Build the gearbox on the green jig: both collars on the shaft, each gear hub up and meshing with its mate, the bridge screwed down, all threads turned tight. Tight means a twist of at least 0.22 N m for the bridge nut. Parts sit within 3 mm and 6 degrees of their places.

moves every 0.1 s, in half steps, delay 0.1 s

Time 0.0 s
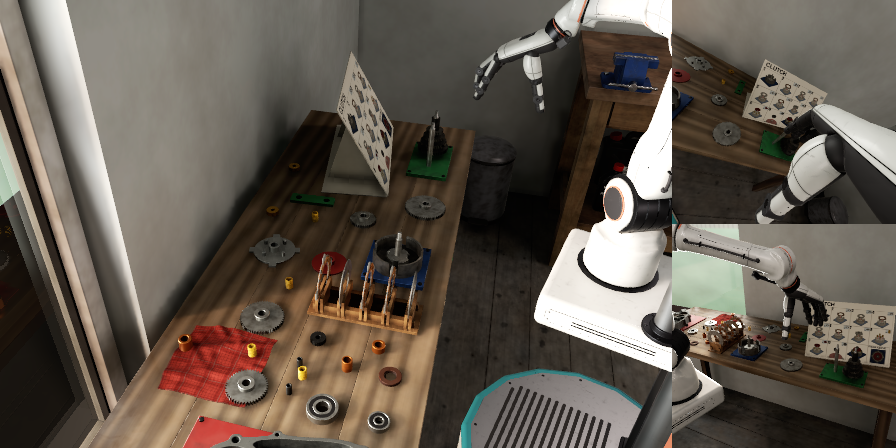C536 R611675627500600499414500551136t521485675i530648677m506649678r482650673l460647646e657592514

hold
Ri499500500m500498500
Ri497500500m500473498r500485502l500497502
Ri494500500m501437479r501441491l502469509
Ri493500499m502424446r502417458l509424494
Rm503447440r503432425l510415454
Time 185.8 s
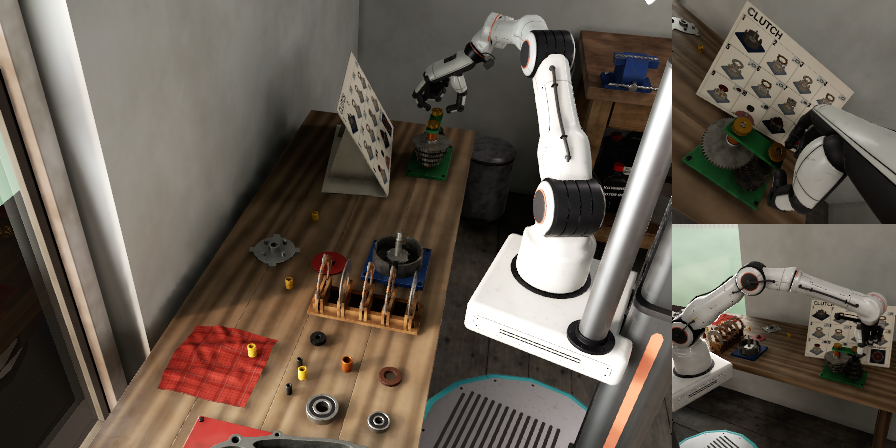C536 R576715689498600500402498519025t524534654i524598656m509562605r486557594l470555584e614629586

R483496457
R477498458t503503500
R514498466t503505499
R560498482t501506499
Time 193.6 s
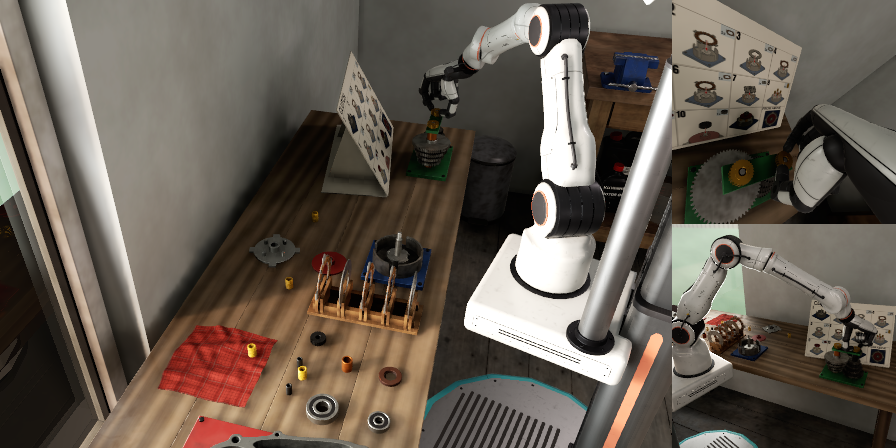C536 R576714684499600502447498585013t522542654i525590657m509564589r486561579l469559572e611607564

hold
hold
R509500497t504509497i502490496
Rt500499500i500499500
Ri500501500
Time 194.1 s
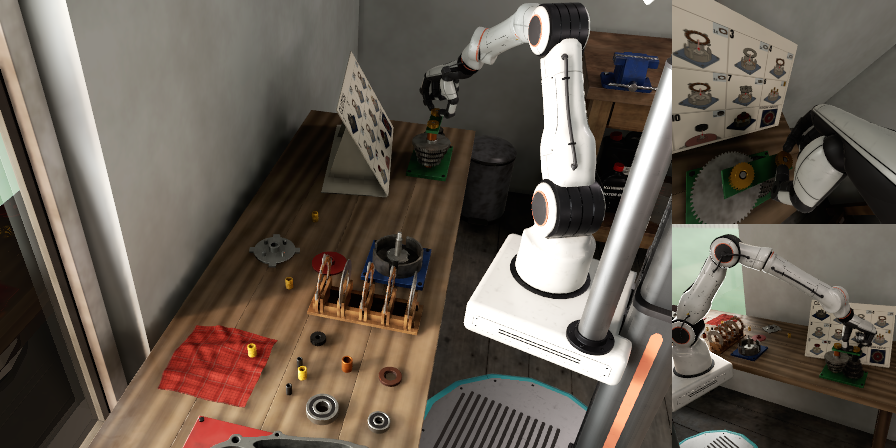C536 R576714684499600502450498587013t522543654i525591657m509564589r486561579l469559572e610607564

R507498497t499498500i499502500
R505498497t499497500i499502500
R503494496500502500500t499497500i499502500
R503480496t500492501i499508499m500499506r500498505l501498505
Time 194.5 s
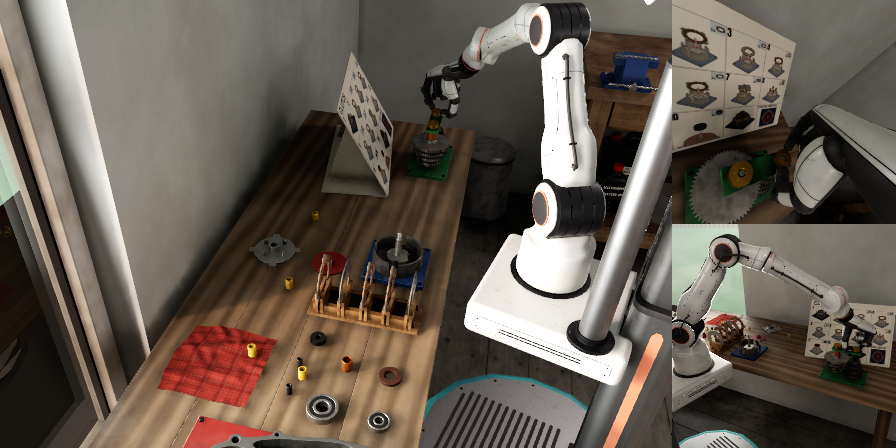C536 R577714684499600502452498587018t521540654i524594657m509564589r486561579l469559572e611607563

R501462496t501493501i499508499m500499508l500498504
R501438496t502495500m500500508r500497509l501497508
R501424496i500501500m499500508r500499506l500499504
R500426498i500499500m499499507r499500505
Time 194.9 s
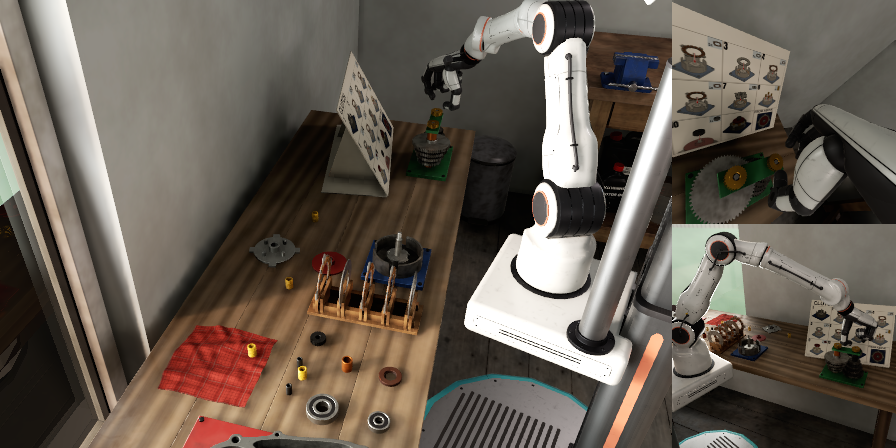C536 R577705684499600502452498588028t523533655i523602657m509563598r486558587l469556579e611605560

R500442498m500499506r500500503l500500502
R498462498i500499500r500500503
R498474498l501500502
R500488498r500499502l501500502
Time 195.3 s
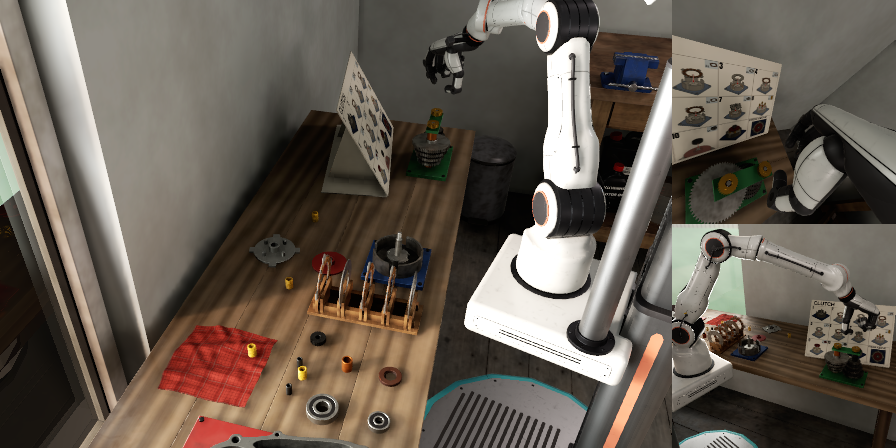C536 R577694684499600502452498588028t523532654i523601657m509562605r486558592l469556581e611603557

Rl501500502
Rr500499501l500500502
Rl500499502
hold
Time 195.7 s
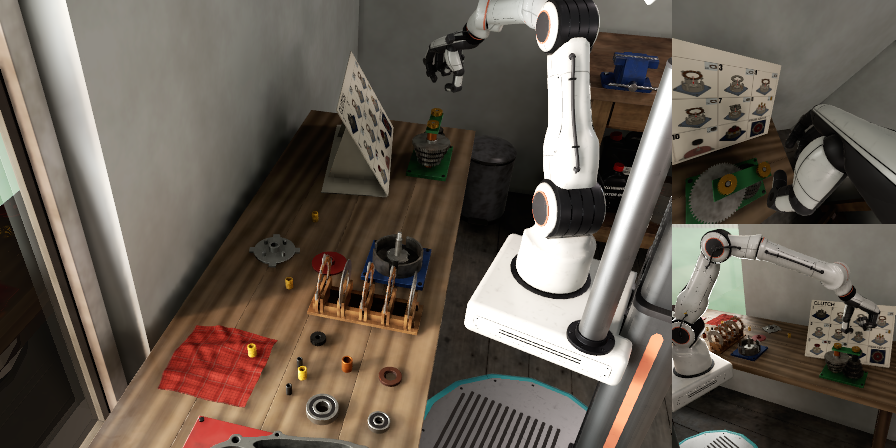C536 R577693684499600502452498588027t523532654i523601657m509562605r486557593l469556584e611603557

hold
hold
hold
hold
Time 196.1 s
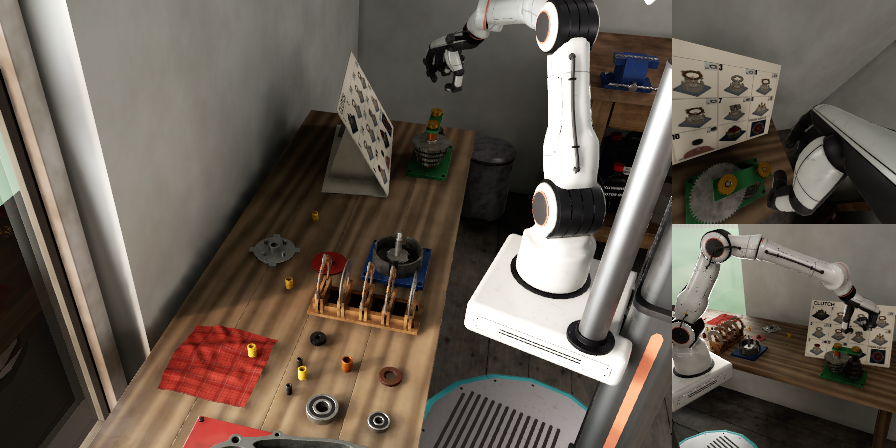C536 R577693684499600502452498588027t523532654i523601657m509562605r486557594l469555585e611603557

R501498496
done
